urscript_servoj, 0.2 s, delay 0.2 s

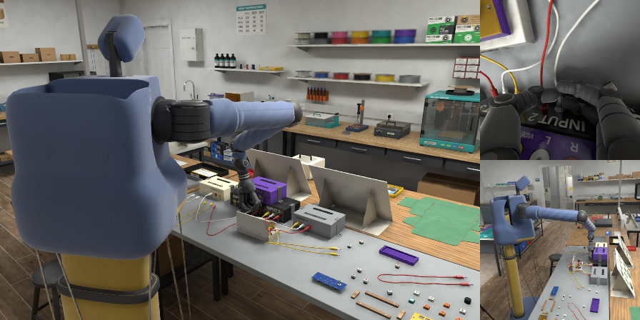R joints 86 34 -119 88 -74 -4 91, 748 -323 28, -12 -23 -97, 58 77 -25, 0, tips 0 -13 158, 15 4 159, -15 13 160. Torso joints 905. Base. Camera -1071 -642 890, 93 19 -30, 20 -98 -1
servoj([1.5008, 0.5900, -2.0699, 1.5280, -1.2894, -0.0785, 1.5951])
rq_move(255)
set_thumb([0.000, -0.013, 0.158])
set_index([0.015, 0.004, 0.159])
set_middle([-0.015, 0.013, 0.160])
set_torso([0.905])
set_base([0.000, 0.000, 0.0000])

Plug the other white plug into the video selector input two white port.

servoj([1.4985, 0.5897, -2.0671, 1.5025, -1.2896, -0.0625, 1.5819])
set_thumb([0.000, 0.003, 0.148])
set_index([0.015, -0.008, 0.152])
set_middle([-0.015, -0.002, 0.152])
